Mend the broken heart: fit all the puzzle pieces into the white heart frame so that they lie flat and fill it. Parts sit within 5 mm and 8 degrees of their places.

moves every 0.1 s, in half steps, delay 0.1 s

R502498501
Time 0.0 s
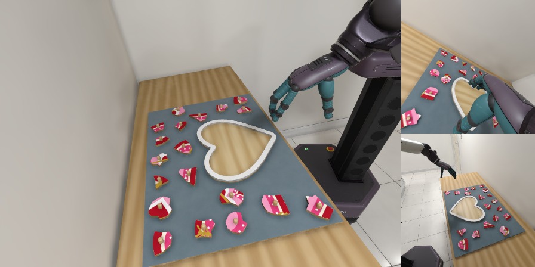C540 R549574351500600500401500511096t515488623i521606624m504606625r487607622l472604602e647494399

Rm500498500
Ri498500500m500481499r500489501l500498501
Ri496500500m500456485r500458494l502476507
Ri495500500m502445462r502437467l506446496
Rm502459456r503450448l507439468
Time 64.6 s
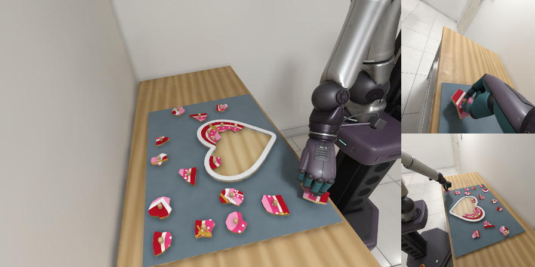C540 R560621335500600501471501404000t515535625i516558626m507543568r490540560l479540554e606509412

R449496622498430499500
R441498638500422500500
R438500650500416500500m500501499r499501499
R437500652500416500500
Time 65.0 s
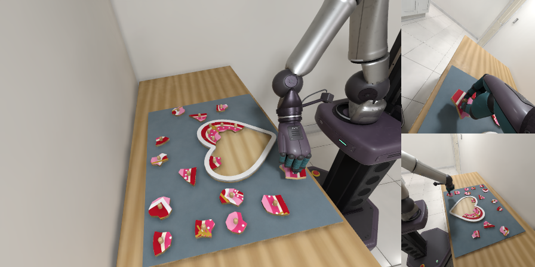C540 R552620353500600499507499400000t515535625i516558626m507543565r490541558l479541553e600511420

R438502653500416500500
R438502650500416500500
R438502650503414499500
R440502642503418499500
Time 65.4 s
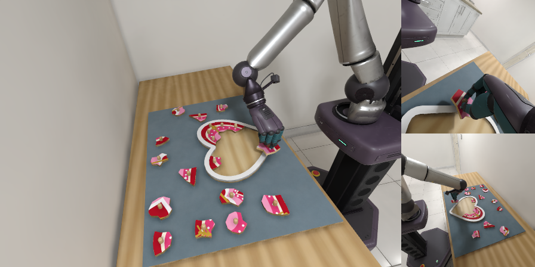C540 R540620379500600498555498416001t515535625i516557626m507544565r490542558l479541552e587519432

R445504631503426499500e441558541
R457512605503440499500e451552533
R469522575503456499500
R482528543503472502500
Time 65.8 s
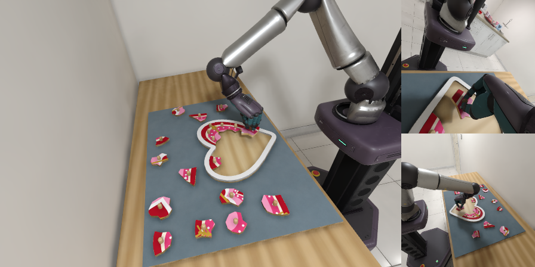C540 R530621404502600498588498452001t515535625i516557626m507544565r490542558l479541552e576531441

R490526520
R497520505
hold
R503504499
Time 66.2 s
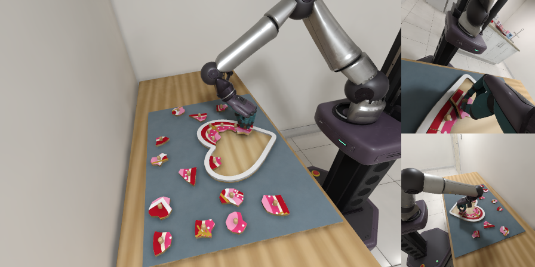C540 R528625408501600499591499460001t515535625i516558626m507544565r490542558l479541552e574533442

hold
hold
hold
Rt502510498i501490497
hold
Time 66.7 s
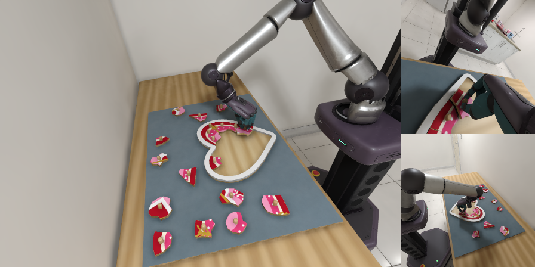C540 R528626408501600500591499460001t515535625i516558626m507544565r490542558l479541552e573533442

hold
hold
hold
hold
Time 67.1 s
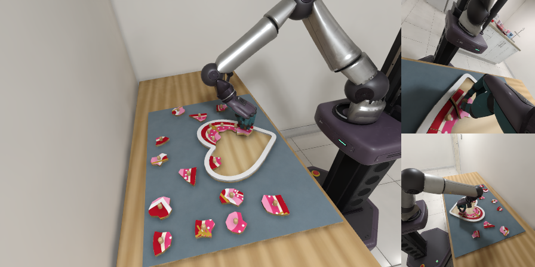C540 R528625407501600500591499460001t516535625i516558626m507544565r490542558l479541552e573533442

hold
R503498499
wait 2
R499502497499492497500
R500506496499486497500
R500508496499486497500
R501508498
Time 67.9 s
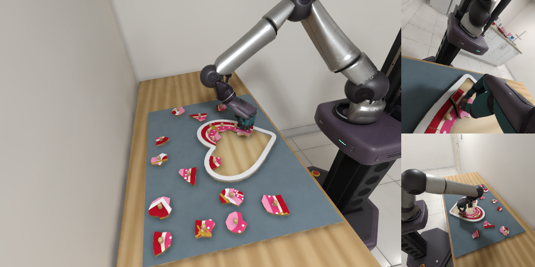C540 R528626407502600499593498464001t516535625i516558626m507544565r490542558l479541552e572534442

R500510500
R502512501
R502510501
R502506504
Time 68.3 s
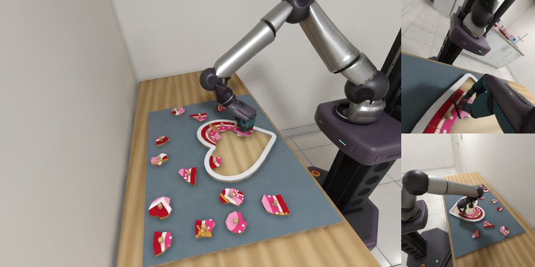C540 R528628407502600499594497466001t516535625i516558626m507544565r490542558l479541552e571535441

R502504504
R502502504
hold
R502500501
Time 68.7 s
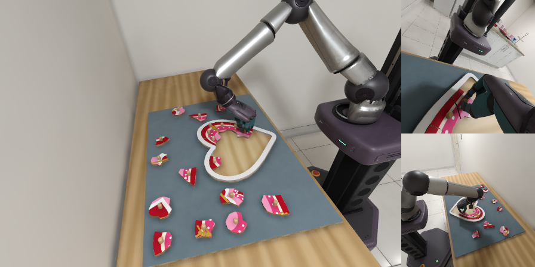C540 R528629407502600499594498466001t516535625i516558626m507544565r490542558l479541552e570536442

hold
hold
Rt500505499i501494499
R502496501t500499500i500499500
R502494501t500498500i500502500
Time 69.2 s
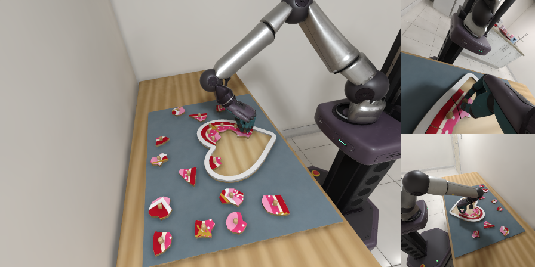C540 R528629408502600499594498466001t515535625i516558627m507544565r490542558l479541552e570536442

R503492499t500496499i499504499
R503486499t500491499i499510499m500500502r500500502l500500502
R500476500500502500500i499510499m500501504r500499504l500500503
R488468500500510500500t500495500i500506500m500501504l500500503
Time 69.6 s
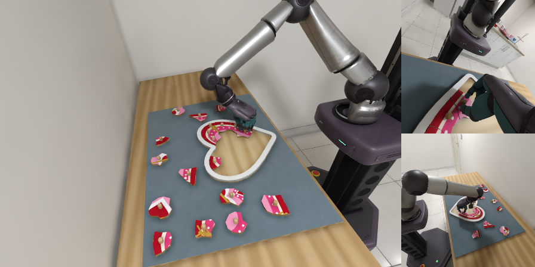C540 R528628408502600499594498466011t515528625i515565626m507544566r490542559l478541553e571535442

R471462501500522500500t500499500i500501500m500499506r500500504l501498503
R441470500502544501500t500501500l501498503
R412480501502566501500m500499504r500500502l501499503
R393492501503580499500r500500502l500500502
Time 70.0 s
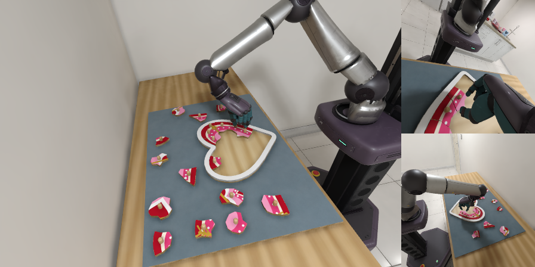C540 R521622407502600500587498450015t515526625i515568626m507544572r490541563l479539558e571535441

R387496502502586501500
R387500502502586501500m499500501l500500501
R387500502501586503500r500499501
R386500501501586503500m500500501
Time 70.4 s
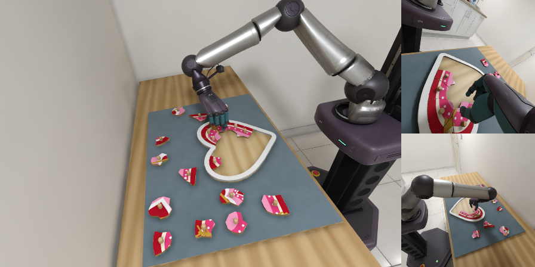C540 R499621407502600500546499411014t515526625i515568626m506543574r490541565l478539559e564542442

R386500501502586501500
R386498501502586501500
R387500502502588501500
R386498501502588504500
